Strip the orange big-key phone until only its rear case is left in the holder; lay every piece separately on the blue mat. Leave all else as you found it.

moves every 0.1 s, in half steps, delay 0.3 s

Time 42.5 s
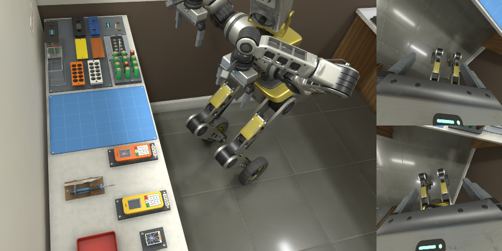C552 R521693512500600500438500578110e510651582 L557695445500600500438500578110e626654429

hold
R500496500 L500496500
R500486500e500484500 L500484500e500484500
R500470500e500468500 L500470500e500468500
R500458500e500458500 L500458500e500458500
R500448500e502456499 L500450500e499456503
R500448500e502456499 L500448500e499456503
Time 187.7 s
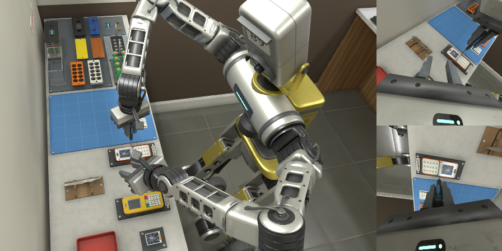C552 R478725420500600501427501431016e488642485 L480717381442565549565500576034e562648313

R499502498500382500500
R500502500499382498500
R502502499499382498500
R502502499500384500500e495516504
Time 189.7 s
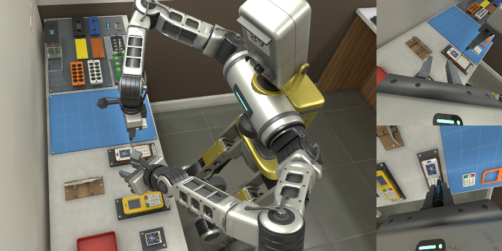C552 R479725420499600500461500592016e483659492 L480717381442565549565500576034e562648313

R501490502500482500500
R500490500500544500500
R499494498500594500500e503484497
R497498497500616500500
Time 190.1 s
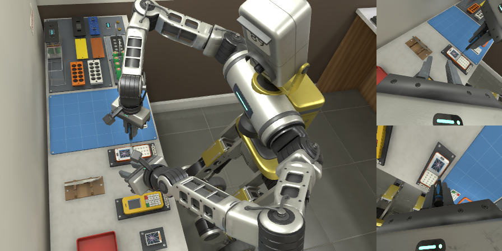C552 R479725420500600500409500542016e483661492 L480717381442565549565500576034e562648313

R492498495500620500500
R490500495500620500500
R489500494500620500500e502488493
R489500494500620500500e503484490
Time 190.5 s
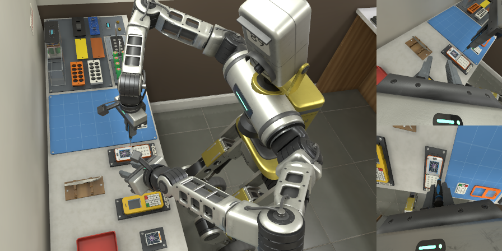C552 R479724420500600500446500584016e483658491 L480717381442565549565500576034e562648313

R487500494500620500500e503484490
R487500494500618500500
R488500496500618500500
R486500497501620502500
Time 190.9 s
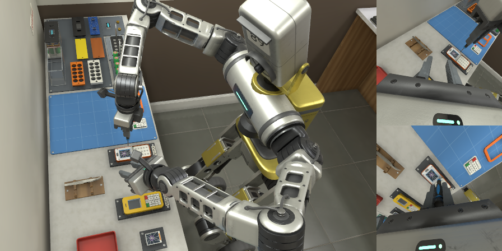C552 R476724419500600500532500595016e483656489 L480717381442565549565500576034e562648313

R486500497501620502500e503486492
R488500496500620500500e505482490
R488500496500620500500
R486500497501620502500
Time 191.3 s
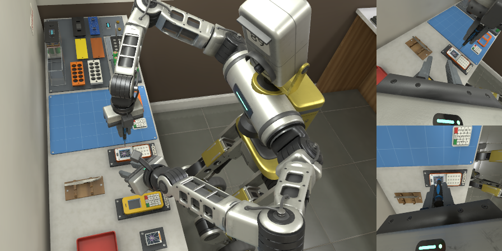C552 R473724418500600500593500536016e484654488 L480717381442565549565500576034e561648313

R486500497500620500500
R488500496500618500500e506480489
R489500498500620500500e506480489
R487500499501620502500e506482489
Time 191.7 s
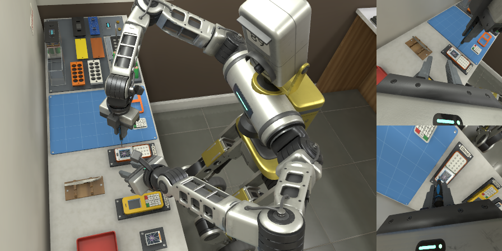C552 R470724417500600500586500450016e484651486 L480717381442565549565500576034e561648313

R489500500500620500500
R494500500500620500500
R498500501500618500500
R501500502502618499500
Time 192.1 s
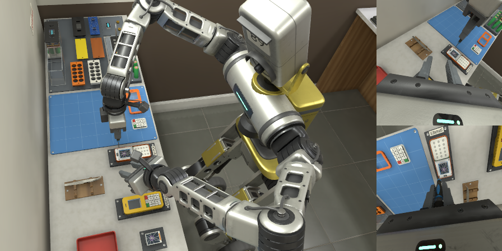C552 R468724417500600500515500401016e485647483 L480717381442565549565500576034e562648313

R503500501500620500500e506486493
R503500501500620500500
R503500501500612500500
R500498500500570500500
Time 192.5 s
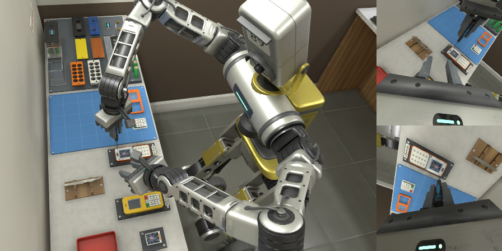C552 R467724417500600500426500433016e487643481 L480717381442565549565500576034e562648313

R500500500500526500500
hold
R500500500
hold
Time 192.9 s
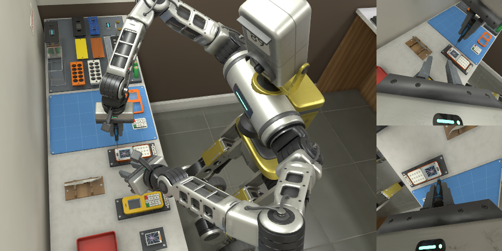C552 R467724417500600500401500490016e488641480 L480717381442565549565500576034e562648313

hold
R501508502
R501514502502492499500
R498512501502452499500
R497504499500410500500
R497502499498388501500
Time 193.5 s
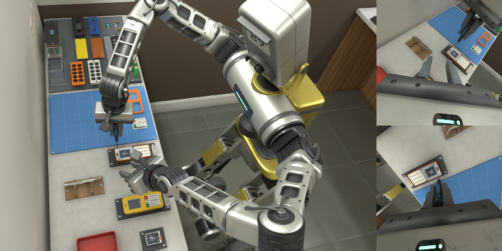C552 R467725417500600500400500491016e488641480 L480717381442565549565500576034e562648313

R497502499498382501500
R497502499500382500500
R499502498500384500500
R499502498499384498500
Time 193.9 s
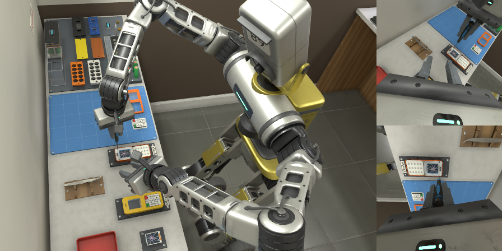C552 R467726417500600501419500441016e486645481 L480717381442565549565500576034e562648313

R499502498499382498500
R501502497500382500500
R501502497498384501500e497510503
R501502497499384498500
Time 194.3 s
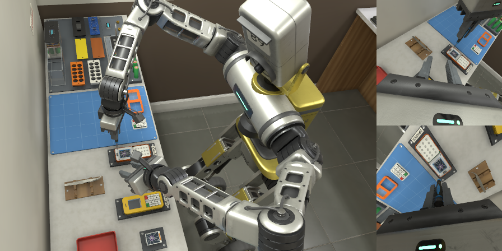C552 R467726417500600501504501400016e484651484 L480717381442565549565500576034e562648313

R502502499499384498500
R502502499499384498500
R502502499499384498500
R502502499499382498500
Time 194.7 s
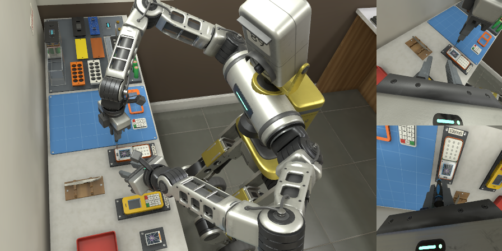C552 R467726416500600501579501438016e483654484 L480717381442565549565500576034e562648313

R503502501499382498500e498510505
R503502501499384498500
R503502501500384500500
R503502501500382500500
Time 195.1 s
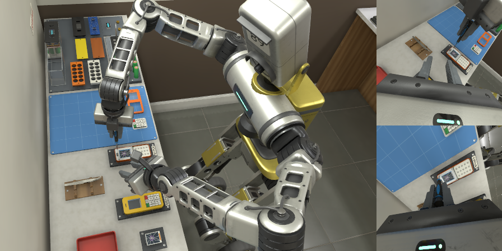C552 R467726416500600501598500520016e482657485 L480717381442565549565500576034e562648313

R503502501499382498500e499506503
R501502502499384498500
R501502502499384498500
R501502502500384500500
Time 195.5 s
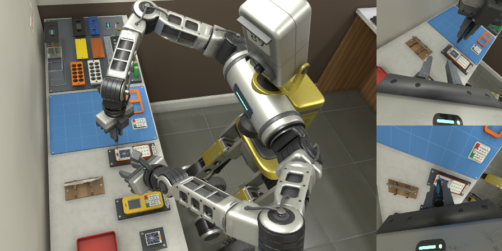C552 R468726416499600501557500582016e482659486 L480717381442565549565500576034e562648313

R501502502500384500500
R498502501502384499500e499510503
R498502501501390497500
R498498501501430497500
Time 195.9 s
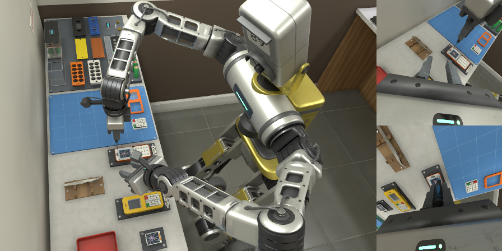C552 R468726417500600500475500597016e482661487 L480717381442565549565500576034e561648313

R500492500500482500500
R502492499500544500500e502486499
R502496499500592500500e503486501
R499498498501614502500
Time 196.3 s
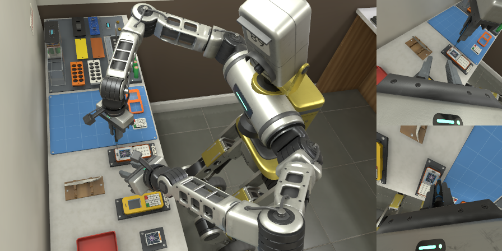C552 R467725417500600501416500555016e481663487 L480717381442565549565500576034e562648313

R499500498501616502500
R501498497500616500500e503484497
R501498497500616500500
R499498498500618500500
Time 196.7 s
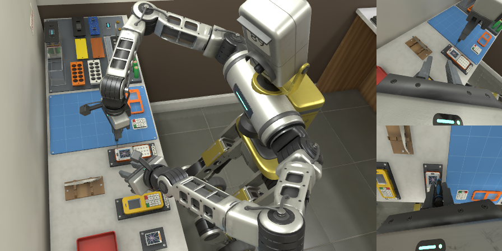C552 R468724417500600501468499595016e482661487 L480717381442565549565500576034e562648313

R499500498500618500500
R497500499501616502500
R497500499501616502500e503486497
R497500499500616500500
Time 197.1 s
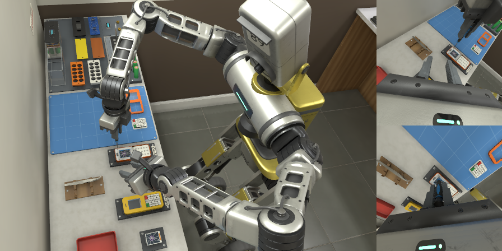C552 R468724416500600501542499591016e482659486 L480717381442565549565500576034e562648313

R500500500500616500500
R498498501501618502500e505482496
R498498501501618502500
R500498500500616500500
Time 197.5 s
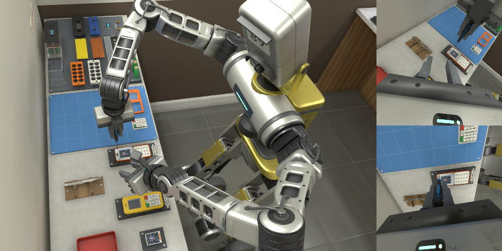C552 R467724416500600500596500527016e483656485 L480717381442565549565500576034e562648313

R498500501500616500500
R498500501500618500500e507480495
R498500501500618500500
R501500502501616502500
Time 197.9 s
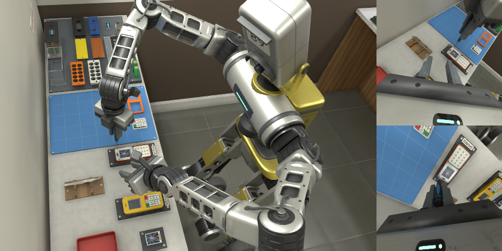C552 R467724416500600500577500436016e484653484 L480717381442565549565500576034e562648313

R501500502501616502500
R501498502500616500500
R501498502500616500500e508478493
R501500502500618500500
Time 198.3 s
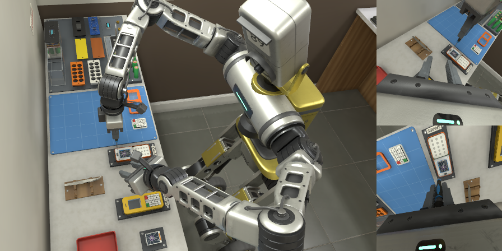C552 R467724417500600500500500400016e485648483 L480717381442565549565500576034e562648313

R503500501500618500500
R503500501500616500500
R501498502500608500500e512474487
R500498500500568500500
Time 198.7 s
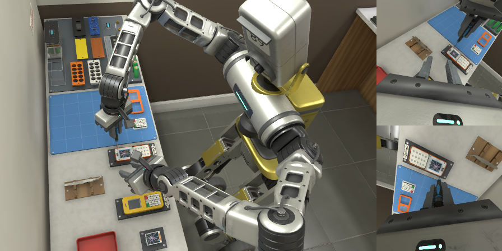C552 R467724417500600500424500435016e487644482 L480717381442565549565500576034e562648313

R500500500500526500500
hold
hold
hold
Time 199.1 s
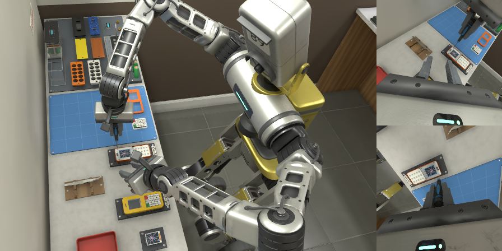C552 R467724417500600500400500491016e488640480 L480717381442565549565500576034e561648313

R500508500
R501514502500490500500
R500510500500450500500
R497502499500408500500
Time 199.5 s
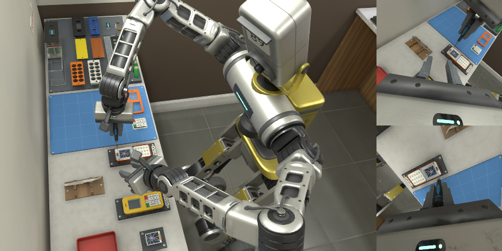C552 R467724417500600500400500493016e488641480 L480717381442565549565500576034e561648313

R497502499499388498500
R497502499499384498500
R497502499500384500500
R499502498500384500500
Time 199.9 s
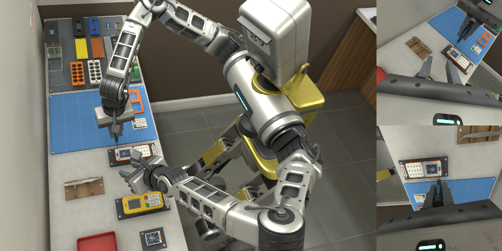C552 R467726417500600500414500449016e487643481 L480717381442565549565500576034e561648313

R499502498500384500500e495516504
R501502497497382499500
R501502497497382499500
R501502497500384500500
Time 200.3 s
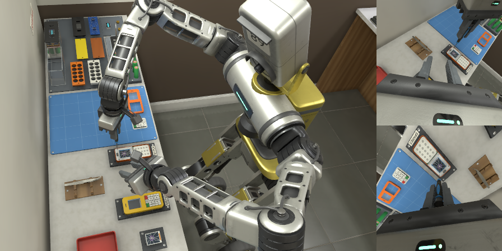C552 R467726417500600501482501402016e485649483 L480717381442565549565500576034e561648313

R501502497500384500500e496512501
R502502499499384498500
R502502499499384498500
R502502499499382498500
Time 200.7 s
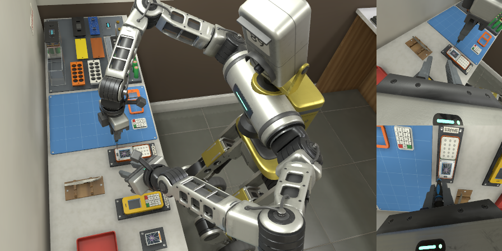C552 R467726416500600501564501423016e484653484 L480717381442565549565500576034e562648313

R502502499498382501500e497510503
R503502501497384499500
R503502501499384498500
R503502501500382500500
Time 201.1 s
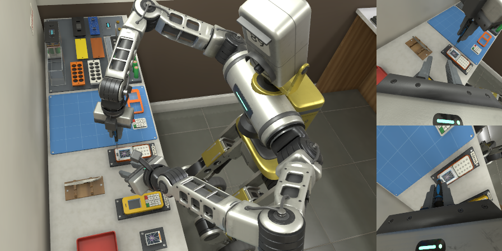C552 R467726416500600501600500499016e483656485 L480717381442565549565500576034e562648313

R503502501500382500500
R501502502499384498500e499506503
R501502502499384498500
R501502502500382500500
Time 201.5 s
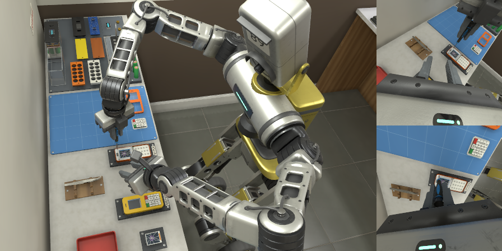C552 R468726416500600500565500576016e482658486 L480717381442565549565500576034e562648313

R501502502500382500500
R501502502500384500500
R498502501500384500500e499508503
R498502501502390499500
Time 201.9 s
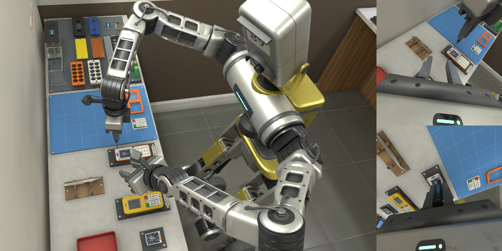C552 R468726417500600500485500599016e482660487 L480717381442565549565500576034e562648313

R498496501502430499500
R500492500500482500500
R502492499500544500500
R502496499500592500500e503486501
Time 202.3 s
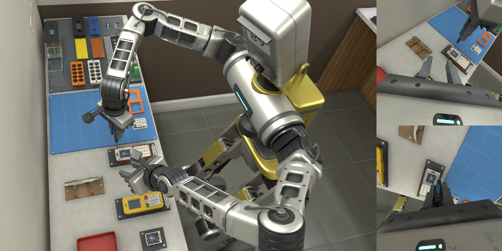C552 R467725417500600501418500558016e482663487 L480717381442565549565500576034e561648313

R499498498500614500500
R501498497500616500500
R501500497500616500500
R499500498500616500500e502486495
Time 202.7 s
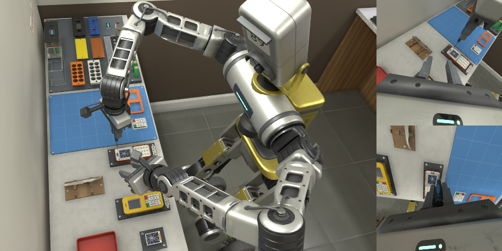C552 R468724417500600500457500590016e482661487 L480717381442565549565500576034e561648313

R499500498500618500500
R499498498501618502500
R499500498501616502500
R499500498500616500500e503484492
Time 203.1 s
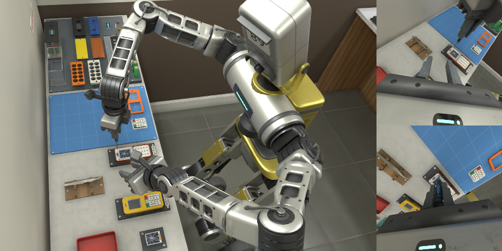C552 R467724417500600500531500595016e482659486 L480717381442565549565500576034e561648313

R498500501500618500500
R498498501500618500500
R498498501500616500500
R497498499500616500500
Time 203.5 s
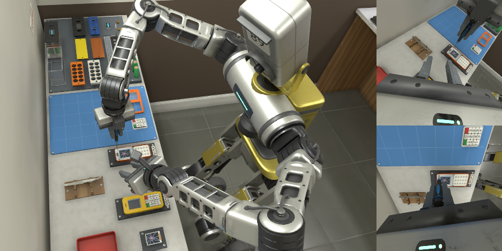C552 R467724416500600500596500527016e483655485 L480717381442565549565500576034e561648313

R498500501500616500500e505480492
R498500501500618500500
R501498502502618499500
R501500502502616499500
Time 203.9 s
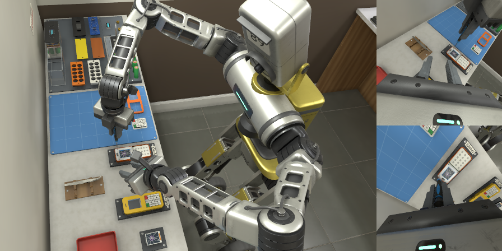C552 R467724416500600500583500444016e484653485 L480717381442565549565500576034e561648313

R498500501501616502500
R499500503501616502500
R501500502500618500500e510476492
R501498502500618500500
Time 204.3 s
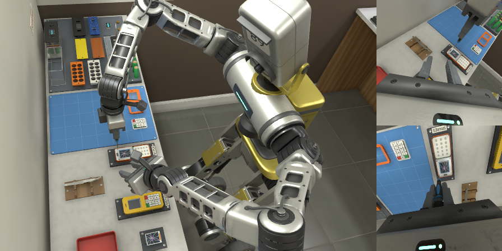C552 R467724417500600500522500402016e484650484 L480717381442565549565500576034e561648313

R503498501500616500500
R503500501500616500500
R503500501502616499500
R502500499502610499500
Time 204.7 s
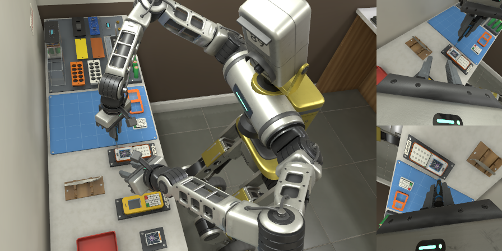C552 R467724417500600500439500420016e486645482 L480717381442565549565500576034e562648313

R500498500500570500500
hold
hold
R500500500500500500500
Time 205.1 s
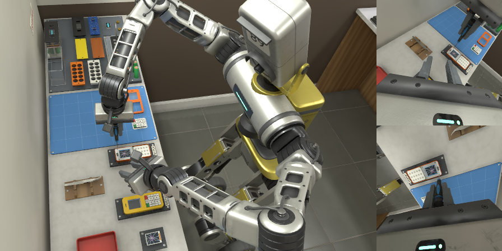C552 R467724417500600501401500488016e488641480 L480717381442565549565500576034e562648313

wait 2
R500510500
R500518500500492500500
R500514500500454500500
R500506500500410500500
